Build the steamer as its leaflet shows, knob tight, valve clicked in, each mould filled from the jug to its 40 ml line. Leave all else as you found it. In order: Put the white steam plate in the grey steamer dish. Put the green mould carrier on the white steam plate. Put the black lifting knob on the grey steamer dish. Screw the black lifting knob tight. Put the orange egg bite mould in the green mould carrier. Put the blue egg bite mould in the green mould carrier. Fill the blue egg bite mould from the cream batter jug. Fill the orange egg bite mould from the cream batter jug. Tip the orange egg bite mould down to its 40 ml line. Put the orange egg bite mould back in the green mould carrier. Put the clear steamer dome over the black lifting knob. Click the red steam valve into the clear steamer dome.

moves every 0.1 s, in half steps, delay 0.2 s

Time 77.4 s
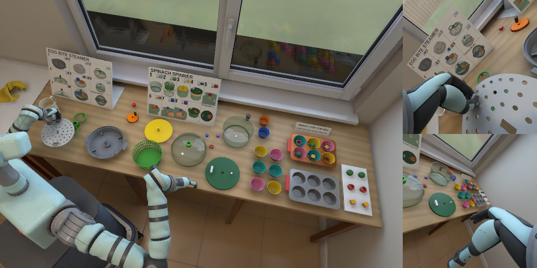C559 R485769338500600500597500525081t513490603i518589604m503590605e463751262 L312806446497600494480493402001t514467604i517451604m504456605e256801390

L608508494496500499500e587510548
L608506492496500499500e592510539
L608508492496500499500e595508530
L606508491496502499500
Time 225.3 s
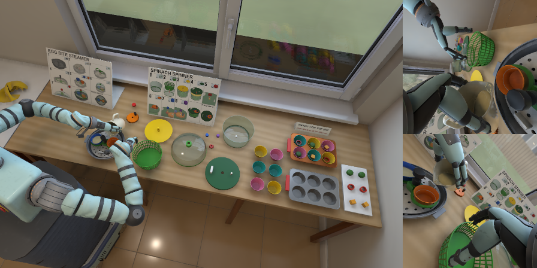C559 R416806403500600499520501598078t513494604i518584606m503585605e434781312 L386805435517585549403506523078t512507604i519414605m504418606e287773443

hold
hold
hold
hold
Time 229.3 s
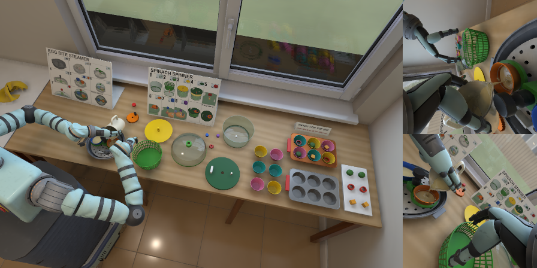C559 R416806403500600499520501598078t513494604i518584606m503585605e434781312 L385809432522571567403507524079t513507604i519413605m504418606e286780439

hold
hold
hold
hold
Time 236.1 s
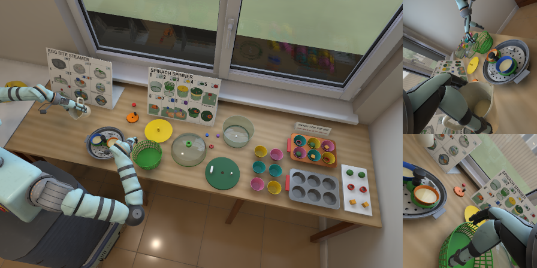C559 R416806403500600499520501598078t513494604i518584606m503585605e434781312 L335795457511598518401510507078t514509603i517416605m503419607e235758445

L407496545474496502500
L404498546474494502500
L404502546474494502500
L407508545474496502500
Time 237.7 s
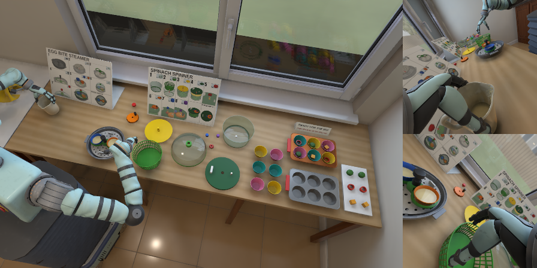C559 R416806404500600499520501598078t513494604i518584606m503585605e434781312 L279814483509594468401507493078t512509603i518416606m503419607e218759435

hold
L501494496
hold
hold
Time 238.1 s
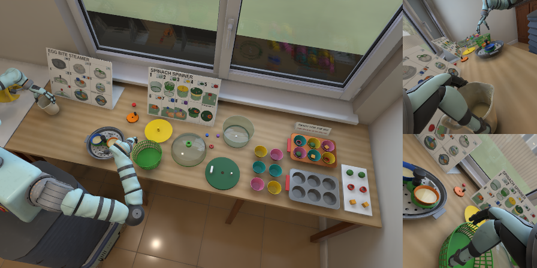C559 R416806404500600499520501598078t513494604i518584606m503585605e434781312 L279814483509594468401507493078t512509603i518416606m503419607e218759435

hold
L503496497495500503500
L506500496487500506500
L506504496487500506500
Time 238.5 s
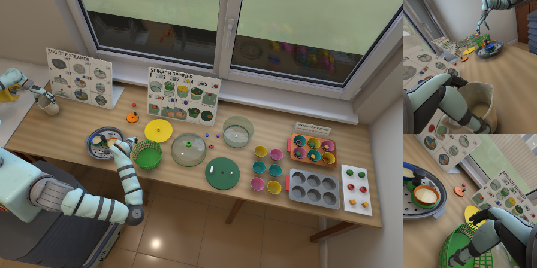C559 R416806403500600499520501598078t513494604i518584606m503585605e434781312 L280814483509594467400507493078t512509603i518416606m503419607e219759436

L503504497
L501502496
L499502497
L499502497
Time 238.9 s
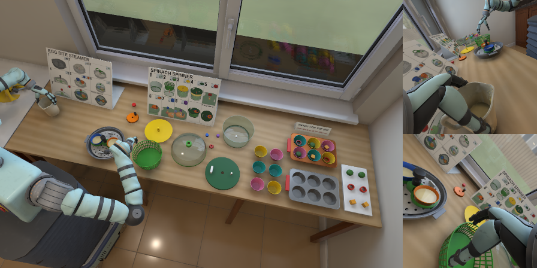C559 R416806404500600499520501598078t513494604i518584606m503585605e434781313 L281815482506592461400503493078t512509603i518416606m503419607e221761437

L499500497
L501498498
hold
hold
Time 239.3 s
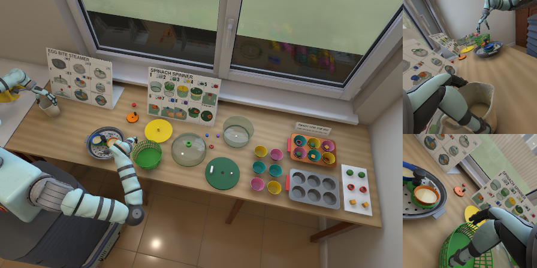C559 R416806403500600499520501598078t513494604i518584606m503585605e434781312 L280816482506592461400503493078t512509603i518416606m503419607e221761437

Lt501459501i499527503
hold
L499496497t500480503i500515503m500510500
Lt501500500i500503501m500499500
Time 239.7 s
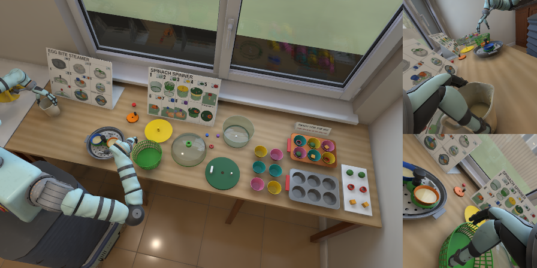C559 R416806404500600499520501598078t513494604i518584606m503585605e434781312 L280817482506592461400503493079t512509603i518415605m503419607e221761437

Lt501500500i499502501
Lt501500500i499502500m500498500
Lt500501500i500501500m500498500
Lt500502500i501500500m500497500
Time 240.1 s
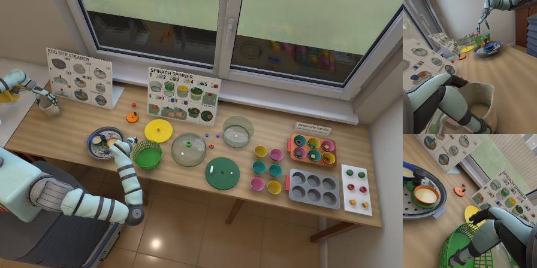C559 R416806404500600499520501598078t513494604i518584606m503585605e434781312 L280817482506592461400503492080t512511603i518412605m503418607e221761437

Lt500506497i500491495m500491497
Lt500508495i500486491m500487494
Lt499507495i500485489m501489495
Lt500505496i500495495
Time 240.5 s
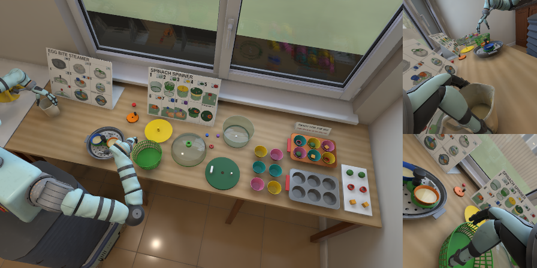C559 R416806403500600499520501598078t513494604i518584606m503585605e434781313 L280816482506592461400503493080t512518600i518409603m503411605e221761437

Lt501500500i500501500m501497498
Lt501498501i500503503
Lt501497501
Lt501498501
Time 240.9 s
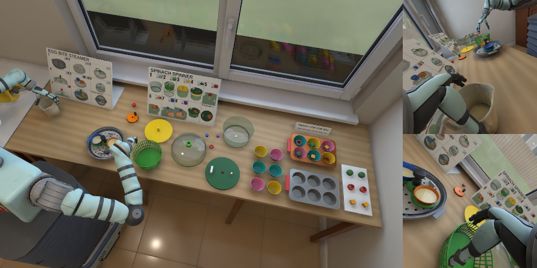C559 R416806403500600499520501598078t513494604i518584606m503585605e434781313 L280817482506592461400503493080t512523597i518400597m504403601e221761437

hold
hold
Lt500499500
hold
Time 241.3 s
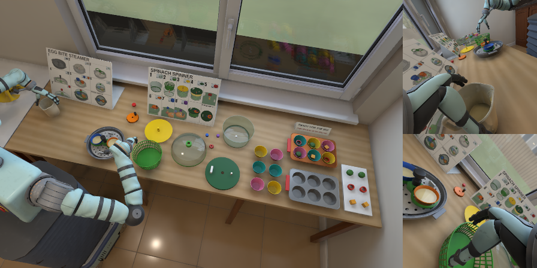C559 R416806403500600499520501598078t513494604i518584606m503585605e434781313 L280817482506592461400503493080t513520598i518402599m504402600e221761437

hold
R523496501t500507500i500495500m500494500 L501470498
R548496508t500512500i500489500m500488500 L506444494
R572496512t499512500i500489500m500488500e502496501 L528442480504492501500
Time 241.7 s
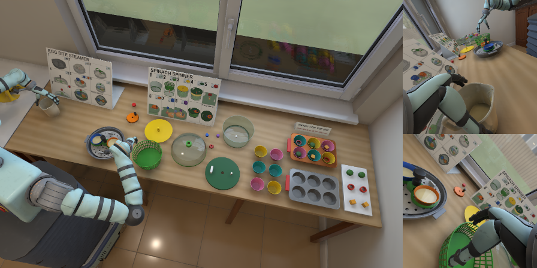C559 R416806403500600499520501598078t513494604i518584606m503585605e434781313 L280817482506592461400503493080t513519598i518402599m504402600e221761437

R588496515502500501500t499504500i500498500m500498500 L553454467506482502500t500498501i500502501m500502501
R595496517t500506500i500498500m500498500 L575474453508476501500t500493505i500508505m500508505e482474492
R599496519t500503500m500498500 L586490446508472501500i500506504m500501501
R599494519t500503500i500497500m500495500 L591496444508470503500t500485504i499509503m500504501
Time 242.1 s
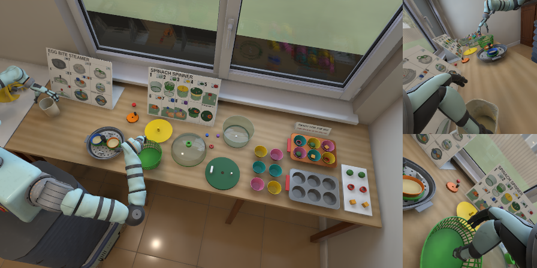C559 R430806406499600499519501598056t513505604i518574606m503574605e435779312 L287806478507593464401502486080t513518598i518403599m504402600e217755436

R597494520i500497500 L593498445509468505500t500496502i500504502m500504502
R597496520501502498500t500504500i500499500m500499500 L593498443508468507500i500502501
R597494518t500501500m500499500 L594496441508468507500m500503502
R597494518t500502500i500499500m500499500 L594496441509468505500t500492502i500506502m500503500
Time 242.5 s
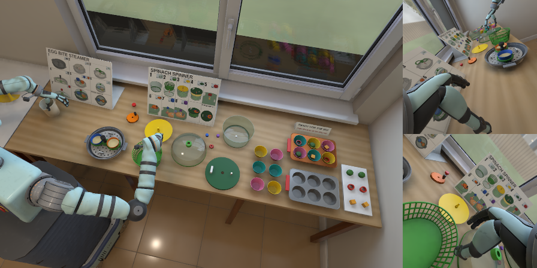C559 R452806411499600500519501598050t513508605i518571606m503570605e437777317 L306806467511595472407500464080t513507604i517411604m504408603e217751436

R595494519t500499500 L595496443509468505500t500475504i500516504m500508501
R591494518 L594496445509468505500t500497501i500502501m500502501
R585494516 L593496445509468505500t500509498i500494498m500499500
R565496513 L593494445509468505500
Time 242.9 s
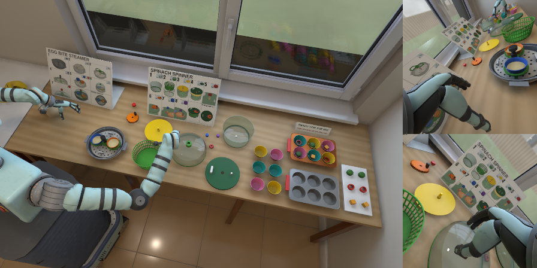C559 R474805415498600500520501598047t513510605i518570606m503569605e438774329 L327806455511598481418498443072t513500606i518418606m504413605e229754444

R544494508 L593494445509468505500
R522494503 L591496444508466507500i500497499
L591500444508466507500
L591502444508468507500
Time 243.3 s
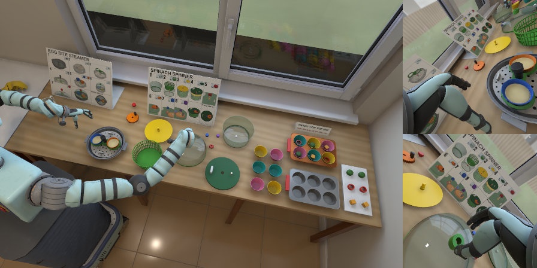C559 R490805419499600500520500598048t513510605i518570606m503569605e438768342 L351805442509599491436499423080t513508604i518415605m504412605e264763450

L589506443506470508500
L588512445504472508500
L582514450504472508500
L564512460503478505500
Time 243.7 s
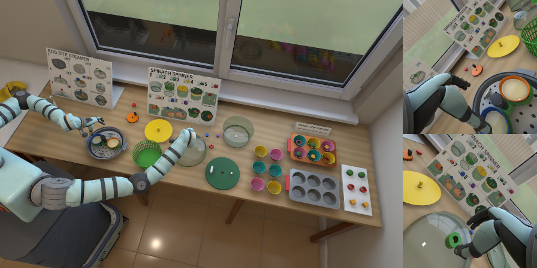C559 R490805418499600500520500598048t513509605i518570606m503569605e438768342 L371807430504600498456500410080t513509604i518414605m504412605e296764443

L543510472501484503500
L520504486
L502498494500498500500
hold
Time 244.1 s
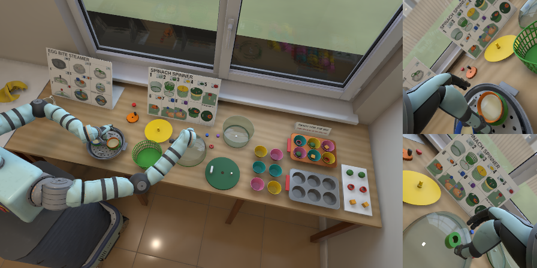C559 R490805418499600500520500598048t513509605i518570606m503569605e438768342 L384810423500600500469500405080t513509604i518414605m504412605e309763435

hold
R496496499
hold
L496498501
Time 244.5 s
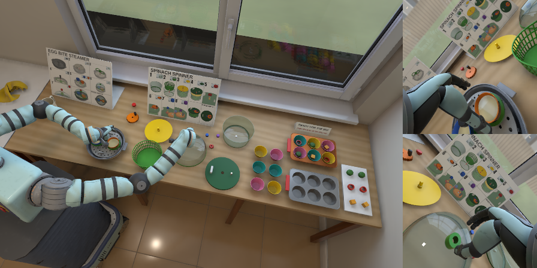C559 R490805419500600500520500598048t513509605i518570606m503569605e438768342 L384810422500600500470500405080t513509604i518414605m504412605e310763434

L495498503
hold
hold
R496494499
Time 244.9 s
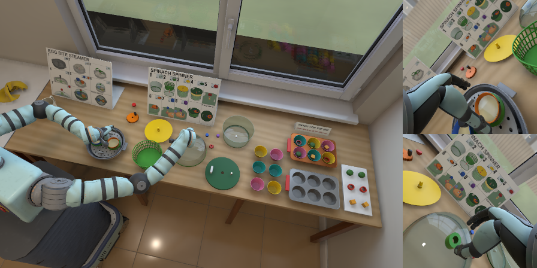C559 R490805419499600500520500598048t513509605i518570606m503569605e438768342 L384810423500600500470500405080t513509604i518414605m504412605e310763434

hold
hold
Lm500499500
Lt500501500i500497499
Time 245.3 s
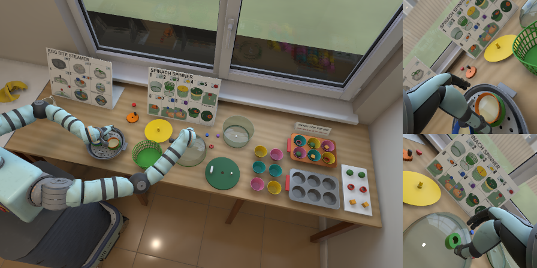C559 R490805419499600500520500598048t513509605i518570606m503569605e438768342 L384810423500600500470500405080t513509604i518414605m504412605e310763434

Lm500498500
hold
hold
hold
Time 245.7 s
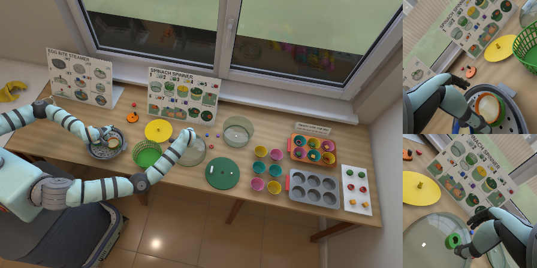C559 R490805419499600500520500598048t513509605i518570606m503569605e438768342 L384810423500600500470500405080t513510603i518412605m504411605e310763434

hold
hold
L497518497t500496501i500501500m500501500
L497538497500498500500t500492502i500503501m500502500
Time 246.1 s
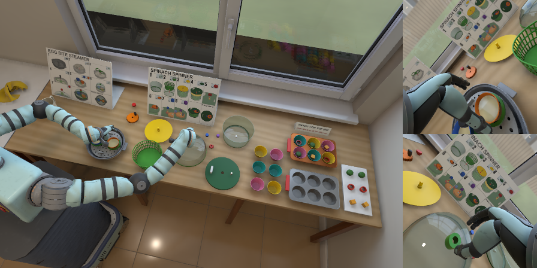C559 R490805419499600500520500598048t513509605i518570606m503569605e438768342 L384810423500600500470500405080t513510603i518411604m504410605e310763434

L497542497t500498501
R496496499 L497538497m500503500
L496534499501500498500
L496530499
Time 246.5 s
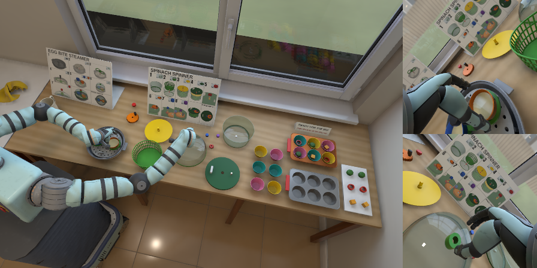C559 R490805419499600500520500598048t513509605i518570606m503569605e438768342 L384817422499600500471499404079t513505605i518415606m504412605e310767432

L496516499
hold
hold
Lt500497500i500500499m500503500
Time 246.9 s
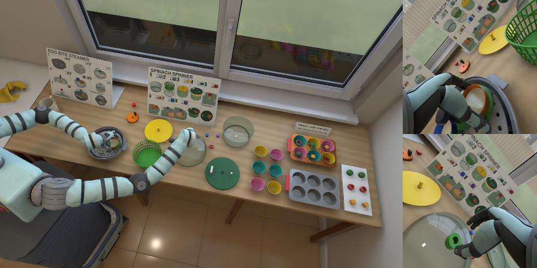C559 R490805419499600500520500598048t513509605i518570606m503569605e438768342 L384824422500600500471500404080t513507604i518415606m504414605e309771431

Lt500494500i500502500m500505500
Lm500505500
Lt500495500i500500499m500505500
Lt500495500i500494498m500505500
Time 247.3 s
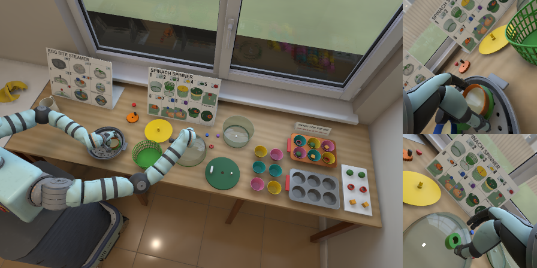C559 R490805419499600500520500598048t513509605i518570606m503569605e438768342 L384824422500600500471500404074t513504605i517418606m504417605e309771431

Lt500495500m500505500
Lt500495500m500505500
Lt500495500m500505500
Lt500498500m500501500
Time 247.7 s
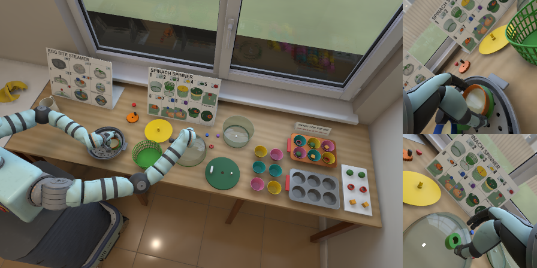C559 R490805419499600500520500598048t513509605i518570606m503569605e438768342 L384824422500600500471500404065t513498604i517418606m504423605e309771431

Lt500494500i500499500m500502500
Lt500491500i500502501m500503500
hold
Lt500492500i500503501m500505500
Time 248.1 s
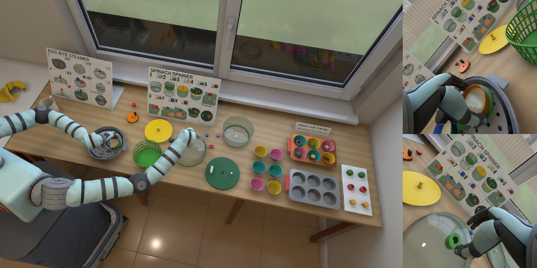C559 R490805419499600500520500598048t513509605i518570606m503569605e438768342 L384824422500600500471500404063t513496604i517417606m504424605e309771431

Lm500507499
hold
hold
hold
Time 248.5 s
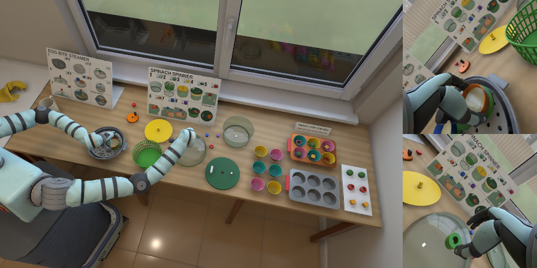C559 R490805419499600500520500598048t513509605i518570606m503569605e438768342 L384824422500600500471500404060t513494604i517418607m504424605e309771431

hold
hold
hold
hold
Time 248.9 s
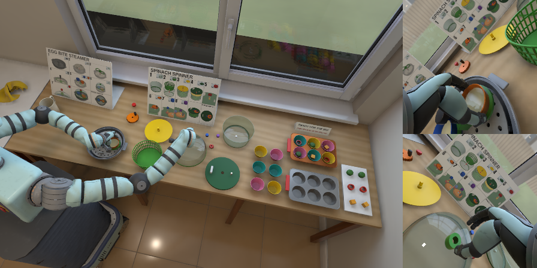C559 R490805419499600500520500598048t513509605i518570606m503569605e438768342 L384824422500600500471500404060t513494604i517419607m504424605e309771431

L499484497
L501472498t499492500m500506500
L503460499
L503450497
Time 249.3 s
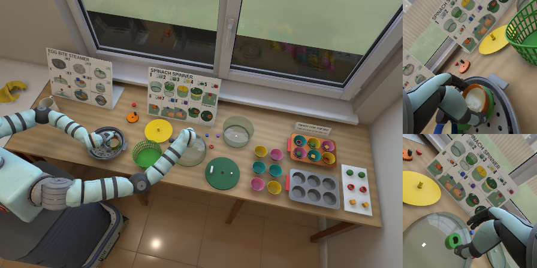C559 R490805419499600500520500598048t513509605i518570606m503569605e438768342 L384823422500600500471500404060t513494604i517419607m503424605e309770431

L503442497
L503436499
L499432497
L494430500
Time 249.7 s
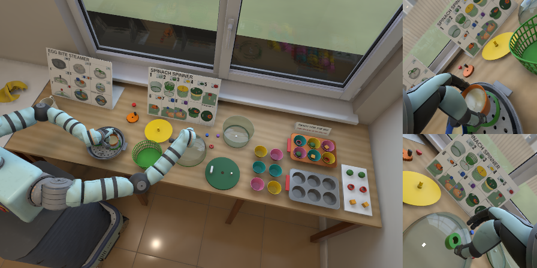C559 R490805419499600500520500598048t513509605i518570606m503569605e438768342 L385813422500600500471500404060t513494604i517419607m503424605e311766432

L480438510500504500500
L461450521500508500500
L441470531500510500500
L428488539500512500500
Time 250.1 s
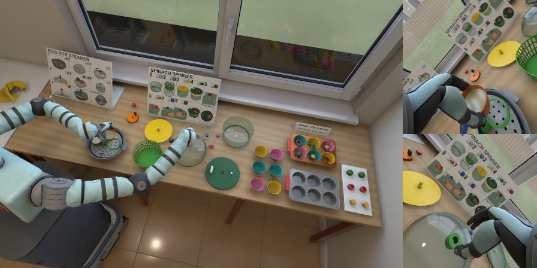C559 R490805419499600500520500598048t513509605i518570606m503569605e438768342 L384800423500600500470500405059t512494604i517419607m503424605e310758436

L425496542499512502500
L425498540501512503500
L425498540502514501500
L428498539500514500500
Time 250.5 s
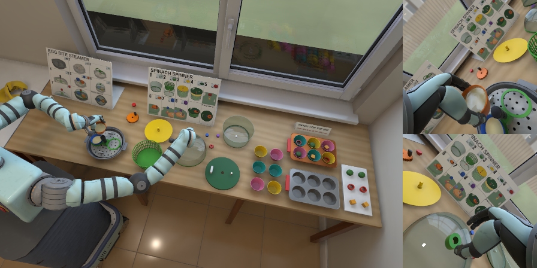C559 R490805419499600500520500598048t513509605i518570606m503569605e438768342 L370796431501600500461500408059t512494604i517419607m503424605e295757445

L426498538499512502500
L425498540499512502500e406516509
L425498540500514500500
L425498540500514500500
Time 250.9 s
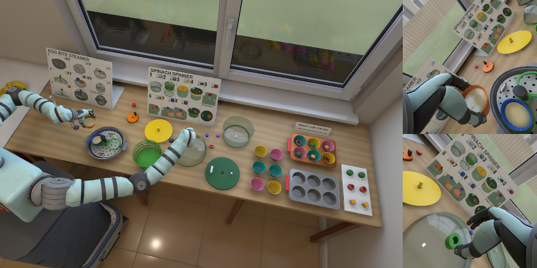C559 R490805419499600500520500598048t513509605i518570606m503569605e438768342 L354796440500600500452500412059t512494604i517419607m503424605e275760450

L427496541500512500500
L427496541499512502500
L427498541499514502500
L425498540502514501500
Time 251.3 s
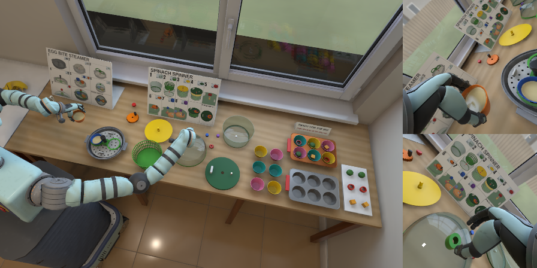C559 R490805419499600500520500598048t513509605i518570606m503569605e438768342 L338796449501600500443500418059t512494604i517419607m503424605e253761450

L425498540502512501500
L427500541500510500500
L427502541
L428502539
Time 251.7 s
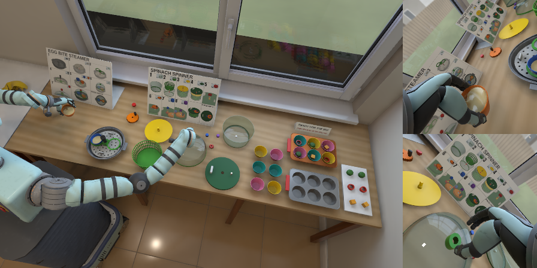C559 R490805419499600500520500598048t513509605i518570606m503569605e438768342 L322796458500600500435500424059t512494604i517419607m503424605e232757444

L428504539
L428506539
L428504539
L427504541
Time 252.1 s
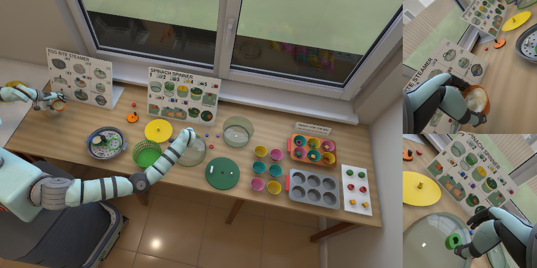C559 R490805419499600500520500598048t513509605i518570606m503569605e438768342 L306797467500600500433500426059t512494604i517419607m503424605e217751436

L427506541
L430506540
L430504538
L433504535
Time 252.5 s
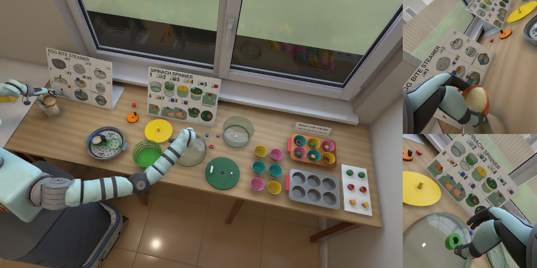C559 R490805419499600500520500598048t513509605i518570606m503569605e438768342 L291799477500600500433500426059t512494604i517419607m503424605e208743429

L446502528
L461500521
L480498510
hold
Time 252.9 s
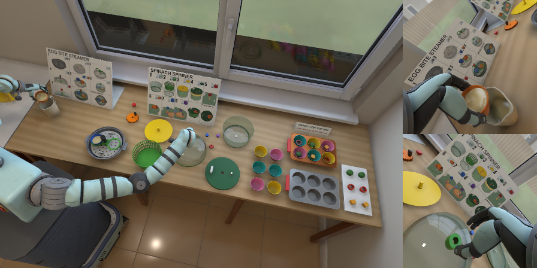C559 R490805419500600500520500598048t513509605i518570606m503569605e438768343 L277801485501600500433500426059t512494605i517419607m503424605e204737424

Li499501500m501505499
hold
hold
hold
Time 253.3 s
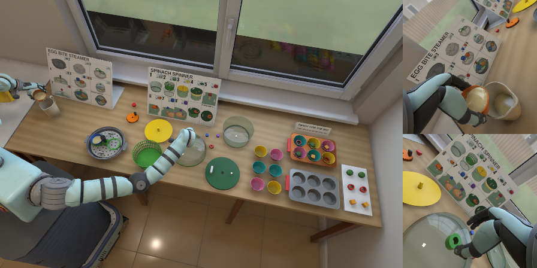C559 R490805419500600500520500598048t513509605i518570606m503569605e438768343 L274801486500600500433500425059t512494605i517419607m503424605e204736424

L499498497
L499498496
hold
hold
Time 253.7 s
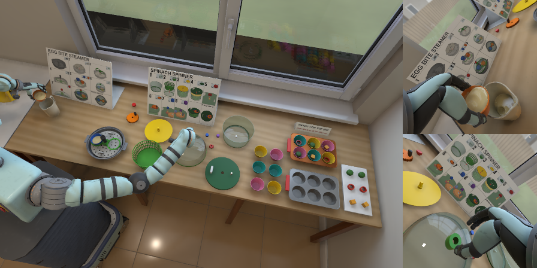C559 R490805419500600500520500598048t513509605i518570606m503569605e438768343 L274801486500600500433500425059t512494605i517420607m504425605e204736424

hold
hold
hold
hold
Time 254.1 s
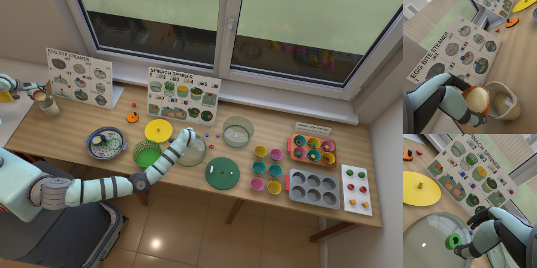C559 R490805419500600500520500598048t513509605i518570606m503569605e438768343 L274801486500600500433500425059t512494605i517420607m504425605e204736423

hold
hold
hold
hold
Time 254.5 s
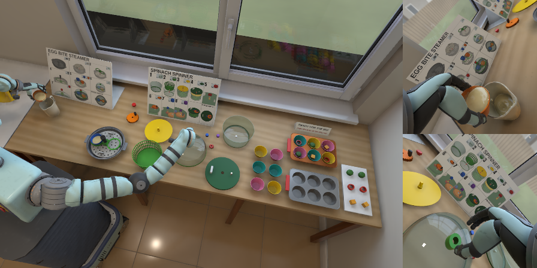C559 R490805419500600500520500598048t513509605i518570606m503569605e438768343 L274801486500600500433500425059t512494605i517420607m504425605e204736423

hold
hold
hold
hold
